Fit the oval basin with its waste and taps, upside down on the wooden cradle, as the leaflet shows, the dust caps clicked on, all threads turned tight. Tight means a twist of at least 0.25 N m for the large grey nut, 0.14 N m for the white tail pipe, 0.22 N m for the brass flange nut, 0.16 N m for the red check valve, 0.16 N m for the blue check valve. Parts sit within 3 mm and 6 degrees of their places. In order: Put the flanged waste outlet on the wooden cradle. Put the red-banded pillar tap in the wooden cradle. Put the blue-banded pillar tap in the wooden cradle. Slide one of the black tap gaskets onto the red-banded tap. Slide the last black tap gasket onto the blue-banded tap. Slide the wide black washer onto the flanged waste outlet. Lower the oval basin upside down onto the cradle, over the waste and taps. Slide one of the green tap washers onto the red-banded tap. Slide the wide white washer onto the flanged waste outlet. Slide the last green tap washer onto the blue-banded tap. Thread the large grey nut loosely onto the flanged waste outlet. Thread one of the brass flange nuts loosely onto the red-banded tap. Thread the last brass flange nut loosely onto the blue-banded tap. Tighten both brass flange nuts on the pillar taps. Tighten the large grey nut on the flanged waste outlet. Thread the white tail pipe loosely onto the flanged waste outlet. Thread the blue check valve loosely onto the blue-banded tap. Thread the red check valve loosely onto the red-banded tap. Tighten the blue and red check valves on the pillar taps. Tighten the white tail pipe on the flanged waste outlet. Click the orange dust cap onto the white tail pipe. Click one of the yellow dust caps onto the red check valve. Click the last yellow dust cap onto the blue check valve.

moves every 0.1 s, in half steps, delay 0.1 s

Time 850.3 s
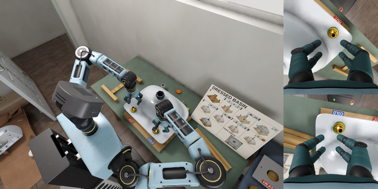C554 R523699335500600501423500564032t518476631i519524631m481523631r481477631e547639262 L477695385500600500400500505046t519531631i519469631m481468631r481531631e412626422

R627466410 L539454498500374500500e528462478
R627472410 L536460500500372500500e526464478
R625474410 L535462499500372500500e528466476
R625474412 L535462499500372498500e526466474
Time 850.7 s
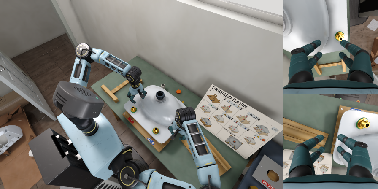C554 R545693321500600501423499564033t518475631i519525631m481524631r481475631e543642244 L484688385499600500423500437046t519531631i519469631m481468631r481531631e416620418

R616476417 L536462500500372498500e525464471
R605478425 L536462501500372498500e525464469
R584482440 L536462501500372498500e525464467
R562486455 L534464501500372498500e526464465
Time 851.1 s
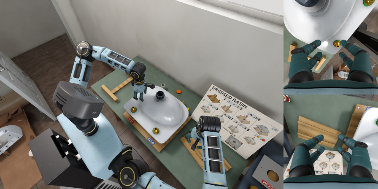C554 R563690308499600501423499564033t518475631i519525631m481524631r481475631e539645235 L490682385499600500486500401046t519531631i519469631m481468631r481531631e420614413

R539490472 L534464501500372498500e526466463
R519494485 L534464501500372498500e526466462
L534466501500372498500e526468460
L534472501500372500500e529470458
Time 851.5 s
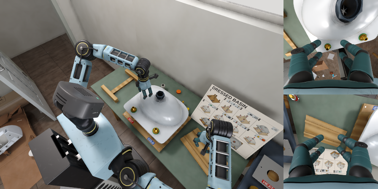C554 R568688304500600500423500564033t518475631i519525631m481524631r481475631e538645234 L497676385500600500557500418046t519531631i519469631m481468631r481531631e424608407

L534482501500372500500
L536488500502372500500
L536494500502372498500
L536496500502372498500e533482455
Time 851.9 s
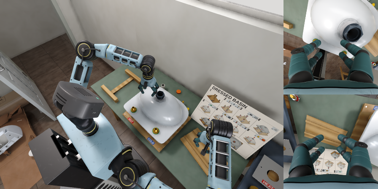C554 R568688304500600500423500564033t518475631i519525631m481524631r481475631e538645234 L503673385499600500597501478046t519531631i519469631m481468631r481531631e429604400

L534498501500372498500e533492467
L534498501500372498500e534500473
L534498501500374498500e535510485
L534498501500374498500e534514487
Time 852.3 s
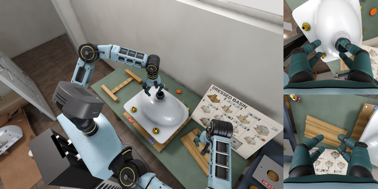C554 R568688304500600500423500564033t518475631i519525631m481524631r481475631e538645234 L510673385500600500587500549046t519531631i519469631m481468631r481531631e435603394

L534498501500372498500e534516487
L534496501500372498500e534520489
L532498501500380498500e534518487
L528498500500394500500e532520491
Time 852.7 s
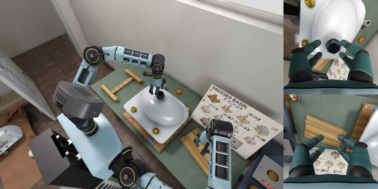C554 R568689304500600500423500564033t518475631i519525631m481524631r481475631e538645234 L516673385500600500532500595046t519531631i519469631m481468631r481531631e440606392

L522498501500414500500e525518494
L514498500500436500500e519514495
L508498499500458498500
L502498498500478498500
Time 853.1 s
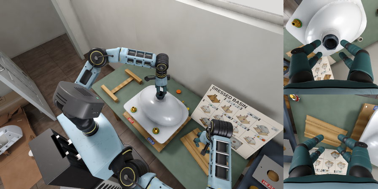C554 R568689304500600500423500564033t518475631i519525631m481524631r481475631e538645234 L519673385500600500490500599046t519531631i519469631m481468631r481531631e443608391

L500500500500490498500
hold
hold
hold
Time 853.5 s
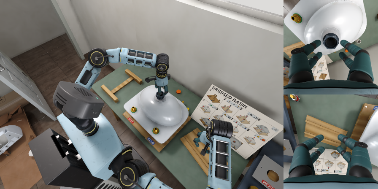C554 R568688304500600500423500564033t518475631i519525631m481524631r481475631e538645234 L520673385500600500485500599046t519531631i519469631m481468631r481531631e443608391

hold
hold
L496498499
hold
R496498501 L494496499
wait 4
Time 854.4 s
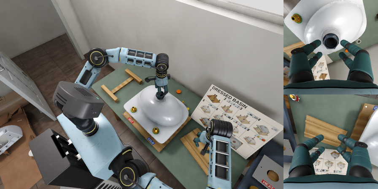C554 R568688304500600500423500564033t518475631i519525631m481524631r481475631e538645234 L520672385500600500485500599046t519531631i519469631m481468631r481531631e443608391

L496522499
L494544501
L494556501
L494552501
L496534499500498500500e508516511
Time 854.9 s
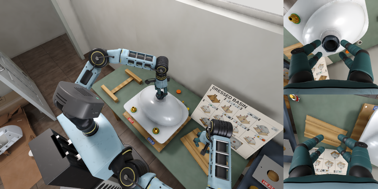C554 R568688304500600500423500564033t518475631i519525631m481524631r481475631e538645234 L519679385500600500485500599046t519531631i519469631m481468631r481531631e444610392

L496518499
hold
L496500501500500500500
hold
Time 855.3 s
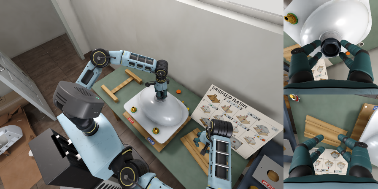C554 R568688304500600500423500564033t518475631i519525631m481524631r481475631e538645234 L519682385500600500485500599046t519531631i519469631m481468631r481531631e444611394

hold
L498498500500502500500t500488500i500512500m500512500r500488500
L498498500500504500500
L496498499500506500500t500489500i500512500m500512500r500489500
L496500501500506500500t500494498i500511497m500512496r500488496
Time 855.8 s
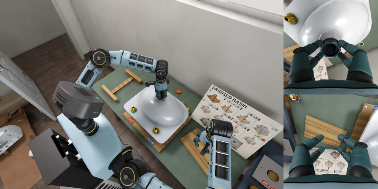C554 R568688304500600500423500564033t518475631i519525631m481524631r481475631e538645234 L519682385500600500486500599031t519523631i519476631m481475632r481525632e445611394

L496500499500510500500t499484493i500526489m500527488r500472488
L496500499500520500500t499482491i500530486m500531485r500469485
L496500499500558500500m500530486
L496498499500598500500t500482493
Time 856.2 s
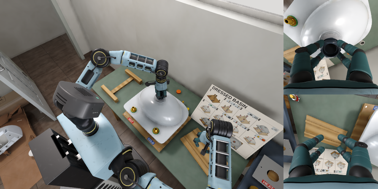C554 R568688304500600500423500564033t518475631i519525631m481524631r481475631e538645234 L519683385500600500494500600027t519521630i519478631m481477631r481523631e444612395

L496498499500628500500i500528487
L496498499500640500500t500480492i500532484m500534483r500466483
L496498499500644500500t499477490i500535480m500537480r500462479
L496498499500646500500t499475488i500539477m500540476r500459475e504524517
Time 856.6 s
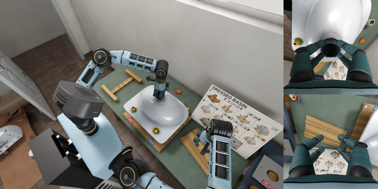C554 R568688304500600500423500564033t518475631i519525631m481524631r481475631e538645234 L519683385500600500561500579027t520521630i519478631m481477631r481524631e444616399

L496500499500646500500m500539477
L496498499500646498500i500538478
L496498499500644500500
L494498499500644500500
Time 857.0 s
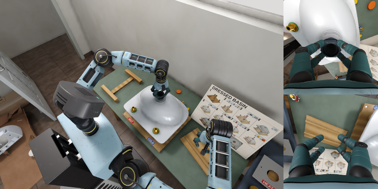C554 R568688304500600500423500564033t518475631i519525631m481524631r481475631e538645234 L519683385500600500600500507026t519521630i519479631m481478630r481523631e445620402

L494498499500646500500
L494498499500646500500e502522510
L494498499500646500500
L494498499500646500500
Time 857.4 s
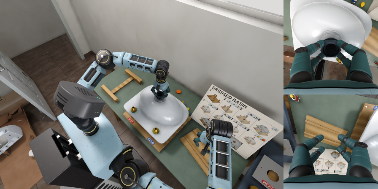C554 R568689304500600500423500564033t518475631i519525631m481524631r481475631e538645234 L520683385500600500572501430026t519521630i519479631m481478630r481523631e445624404

L492498499500646500500
L492498499498644500500
L492498499498644500500e505518507
L492498499500646500500e503514505
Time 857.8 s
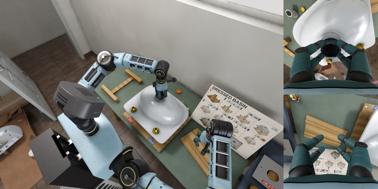C554 R568689304500600500423500564033t518475631i519525631m481524631r481475631e538645234 L520683385500600500496500400026t519521629i519478631m481478630r481523631e445628406

L492500501500646500500
L492500501500646500500
L494498501500646502500
L494498501500638502500
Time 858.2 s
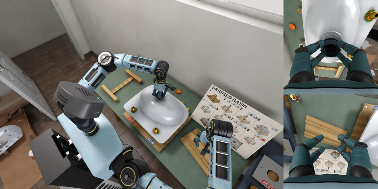C554 R568689304500600500423500564033t518475631i519525631m481524631r481475631e538645234 L520683385501600501423501436026t519521629i519478631m481478630r481523631e445630407

L494498501500598502500
hold
L493498503500520500500
hold
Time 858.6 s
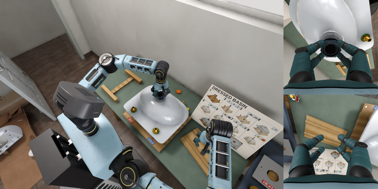C554 R568688304500600500423500564033t518475631i519525631m481524631r481475631e538645234 L520684385500600500401500484026t519521629i519478631m481478630r481523631e446632408

hold
hold
L495498503500496502500t499487496i500522492m500522492r500477491
L495498503500494502500t500499500i500499500m500499500r500499500
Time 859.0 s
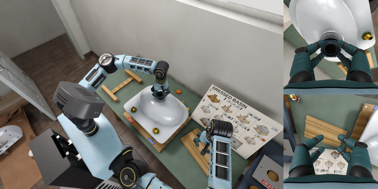C554 R568689304500600500423500564033t518475631i519525631m481524631r481475631e538645234 L520684385500600500401500486027t519521629i519478631m481477631r481523631e446632408

Lt500502500i500498500m500498500r500502500
L495498503500486500500t500504500i500496500m500497500r500504500
L498498502500446500500t500507500i500493500m500494500r500507500
L498498502500400500500t499509501i500493500m500494500r500507500e501484492
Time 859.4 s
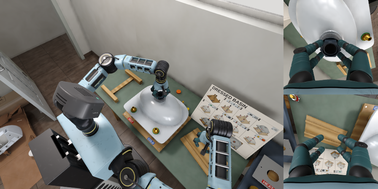C554 R568688304500600500423500564033t518475631i519525631m481524631r481475631e538645235 L519684385500600500403500476037t520526630i519473631m481473631r481527631e446632408

L498498500500368500500r500505500
L496498499500356500500t499503501i500498500m500498500r500502500
L496498499500352500500
L496500499500352500500
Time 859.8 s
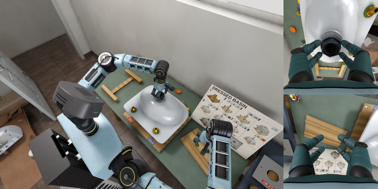C554 R568688304500600500423500564033t518475631i519525631m481524631r481475631e538645234 L519683385499600500449500414047t518532631i519468631m481469631r481531631e446629407

L496500499500350498500e502480490
L496500499502350498500
L496498499502350500500
L498498500500350500500
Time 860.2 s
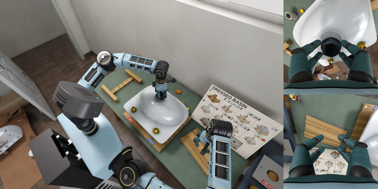C554 R568688304500600500423500564033t518475631i519525631m481524631r481475631e538645234 L519684385500600500532500405047t518532631i519468631m481469631r481531631e445626405

L498498500500350500500e500478486
L498498502500350498500
L496498499500352498500
L496498499500352498500
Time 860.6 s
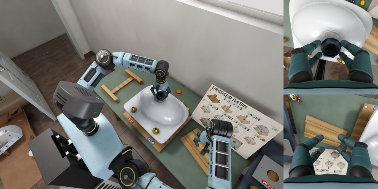C554 R568688304500600500423500564033t518475631i519525631m481524631r481475631e538645234 L520684385500600500593500463047t518532631i519468631m481469631r481531631e445622403

L496498499500350500500
L496498499500350500500e503476478
L496498499500350500500
L498498500500350500500
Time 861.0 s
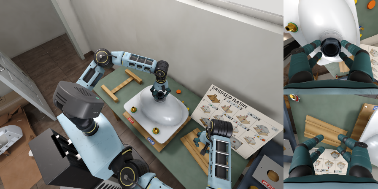C554 R568689304500600500423500564033t518475631i519525631m481524631r481475631e538645234 L519684385500600500588500547047t518532631i519468631m481469631r481531631e444618400

L498498502500350500500
L498498502500350500500e504474472
L496500501500352500500
L496498499500352500500
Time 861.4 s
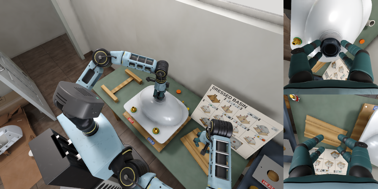C554 R568688304500600500423500564033t518475631i519525631m481524631r481475631e538645234 L519684385500600500521500598047t518532631i519468631m481469631r481531631e445614396

L496498499500352500500e503488482
L496498499500358498500
L498498502500398498500
L496500501500444500500
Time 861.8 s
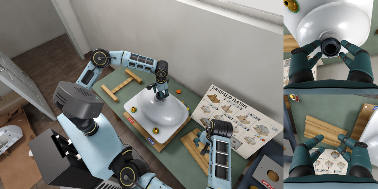C554 R568688304500600500423500564033t518475631i519525631m481524631r481475631e538645234 L519683385500600500445500584047t518532631i519468631m481469631r481531631e445611393

hold
hold
L498498500
hold
hold
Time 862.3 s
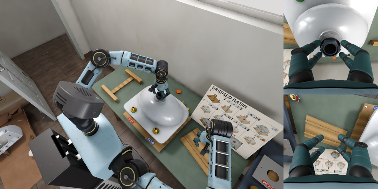C554 R568688304500600500423500564033t518475631i519525631m481524631r481475631e538645234 L519683385500600500438500578047t518532631i519468631m481469631r481531631e445611393

L496500499500502500500t500488500i500512500m500512500r500488500
L496500499500504498500
L496500499500506498500t500489500i500511500m500511500r500489500
L498498500500506500500t500494498i500511497m500511497r500489497
L498500500500510500500t500483493i500528488m500527488r500473488
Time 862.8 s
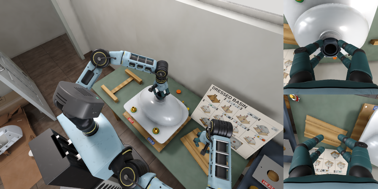C554 R568688304500600500423500564033t518475631i519525631m481524631r481475631e538645234 L519683385500600500440500580032t518523632i519475632m481476632r481524632e445611393

L498500500500520500500t500474487i500541477m500540477r500460477
L496500499500558500500t500474487i500541477m500540477r500460477
L496498499500600500500i500540477
L496500499500630500500
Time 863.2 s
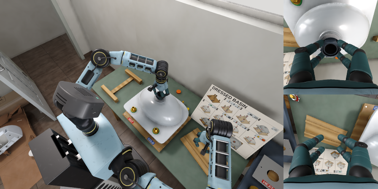C554 R568688304500600500423500564033t518475631i519525631m481524631r481475631e538645234 L520684385500600500457500590028t519521630i519477631m481477631r481522631e445612395

L496500499500642500500r500461477
L496500499500646500500
L496500499502648500500
L496500499502648500500
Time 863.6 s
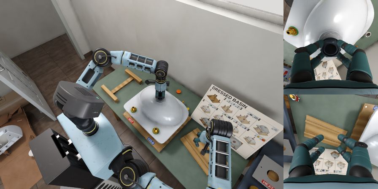C554 R568688304500600500423500564033t518475631i519525631m481524631r481475631e538645234 L520684385500600500535500593028t519521630i519477631m481477631r481522631e444617400

L496500499502648500500
L496500499502648500500e506524513
L496500499500648500500
L496500499500648500500
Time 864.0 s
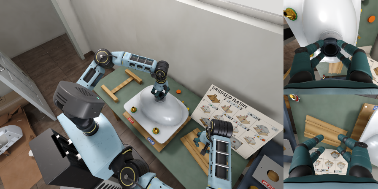C554 R568688304500600500423500564033t518475631i519525631m481524631r481475631e538645234 L520684385500600500594500534028t519521630i519477631m481477631r481522631e445621403

L496500499500646500500
L496500499500646498500
L496500499500648498500e503518509
L496500499500648498500
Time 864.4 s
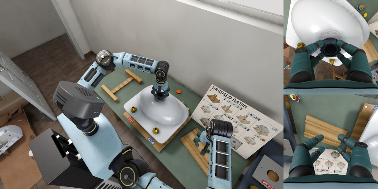C554 R568688304500600500423500564033t518475631i519525631m481524631r481475631e538645234 L520684385499600500588500452028t519521630i519477631m481477631r481522631e445625405

L496500499500648498500
L496500499500648498500
L496500501500648498500t499476489i501540476m501540476
L496500499500648500500
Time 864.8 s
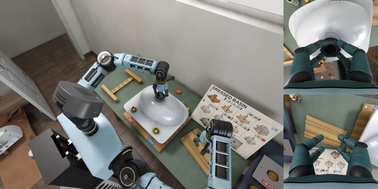C554 R568688304500600500423500564033t518475631i519525631m481524631r481475631e538645234 L520685385500600500521500402028t519521630i519477631m481477631r481522631e446629406

L496500499500646500500
L496500499498646500500e506516503
L498500500498648500500
L498500500498648500500
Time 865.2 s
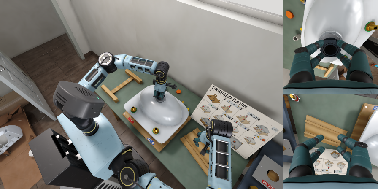C554 R568688304500600500423500564033t518475631i519525631m481524631r481475631e538645234 L519685385500600501441500420028t519521630i519477631m481477631r481522631e446631407

L498498500498640500500
L498498500498600500500
L498498500500554500500
L496498499500520500500
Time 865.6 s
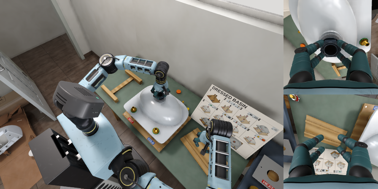C554 R568688304500600500423500564033t518475631i519525631m481524631r481475631e538645234 L519685385500600500402500479028t519521630i519477631m481477631r481522631e446634408

Lt499476490i501540476m501540476r501461476
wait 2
L498498500t499488496i501523491m501523491r501478491
L498498500498496500500t500500499i500501500m500501500r500500501
Lt500502500i500498500m500498500r500502500
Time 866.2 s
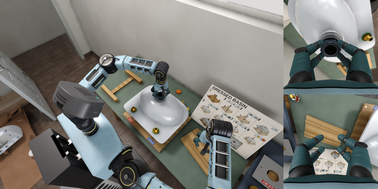C554 R568688304500600500423500564033t518475631i519525631m481524631r481475631e538645234 L519685385500600501401500483029t519522630i519477631m481477631r481523631e446634408

L498498500500486500500t500503500i500496500m500495500r500504500
L498498500500448500500t500506501i500493500m500492500r500507500
L498498500500402500500t500508501i500492500m500492500r500508500e501486494
L496500499500368500500i500495500m500495500r500505500
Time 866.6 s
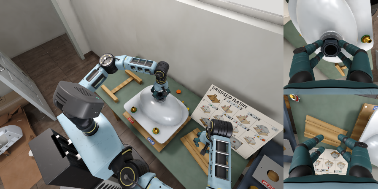C554 R568688304500600500423500564033t518475631i519525631m481524631r481475631e538645234 L520685385500600500406500467040t519528630i519472631m481471631r481528631e446633408

L496500499500354500500t499502500i500498500m500498500
L496498501500350500500
L496498501500350498500
L498498502500350498500e499480492
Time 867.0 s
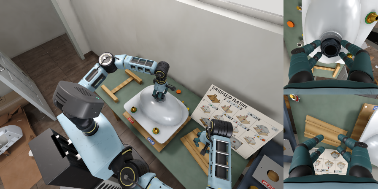C554 R568688304500600500423500564033t518475631i519525631m481524631r481475631e538645234 L520685385500600500461500408047t518531631i519468631m481468631r481532631e446630407

L498498500500348498500
L496498499500348500500
L496498499500348500500
L496500499500350500500
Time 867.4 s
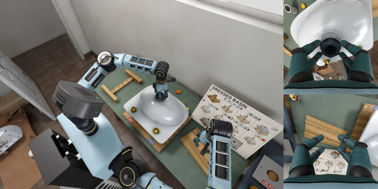C554 R568688304500600500423500564033t518475631i519525631m481524631r481475631e538645234 L520685385500600500546500411047t518531631i519468631m481468631r481532631e446627406

L496498499500350500500e500478486
L498498500500350498500
L496498499500348500500
L496498499500348500500
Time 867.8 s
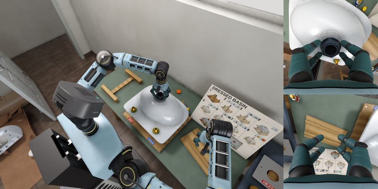C554 R568688304500600500423500564033t518475631i519525631m481524631r481475631e538645234 L520685385500600500597500478047t518531631i519468631m481468631r481532631e445623404

L496498499500348500500
L498500500500350500500e503474478
L498500502500350500500
L498498502500348500500
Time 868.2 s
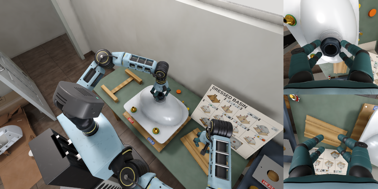C554 R568688304500600500423500564033t518475631i519525631m481524631r481475631e538645234 L520685385500600500580500561047t518531631i519468631m481468631r481532631e445619401

L496498501500348500500
L496498499500348500500
L496498501500350500500
L498498500500350500500
